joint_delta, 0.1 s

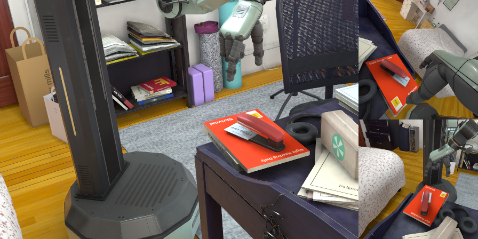R joints 24 37 80 -42 -112 75, 591 -390 955, 0 0 -100, -44 -90 0, 69, tips 19 -4 149, 20 116 150, 8 52 89, -13 49 80. Torso joints 654. Camera 834 -1582 1438, -31 84 -46, 95 30 -9

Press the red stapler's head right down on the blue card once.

R499501497499499500499t500501500i500500500m500500500r499500500
